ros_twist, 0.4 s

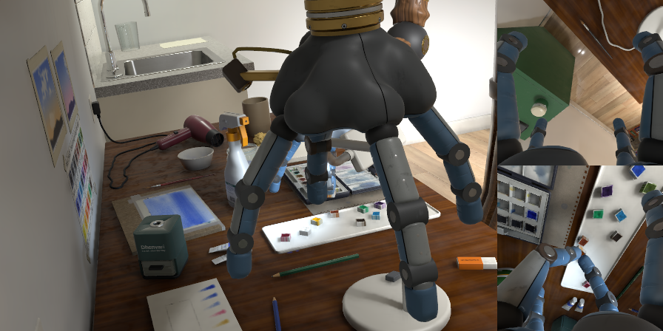R 495 60 73, 1 0 -100, 44 90 1, 0, tips 0 -11 178, 120 0 175, 0 9 177, -119 0 176. L 680 661 288, 0 0 -100, 0 -100 0, 195, tips 0 110 179, 110 0 179, 0 -110 179, -110 0 179. Base. Camera 848 1082 526, -17 -93 -34, -97 22 -12

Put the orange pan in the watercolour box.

right_twist: {linear: {x: -0.134, y: -0.162, z: 0.003}, angular: {x: 0.01, y: -0.01, z: 0.44}}
right_gripper: {position: 0.000}
right_thumb: {thumb_x: 0.000, thumb_y: 0.000, thumb_z: 0.000}
right_index: {index_x: -0.006, index_y: 0.000, index_z: 0.002}
right_middle: {middle_x: 0.000, middle_y: 0.000, middle_z: 0.000}
right_ring: {ring_x: 0.000, ring_y: 0.000, ring_z: 0.000}
left_twist: {linear: {x: -0.001, y: 0.000, z: 0.001}, angular: {x: 0.00, y: 0.00, z: 0.00}}
left_gripper: {position: 0.195}
left_thumb: {thumb_x: 0.000, thumb_y: 0.000, thumb_z: 0.000}
left_index: {index_x: 0.000, index_y: 0.000, index_z: 0.000}
left_middle: {middle_x: 0.000, middle_y: 0.000, middle_z: 0.000}
left_ring: {ring_x: 0.000, ring_y: 0.000, ring_z: 0.000}
cmd_vel: {linear: {x: 0.000, y: 0.000}, angular: {z: 0.000}}
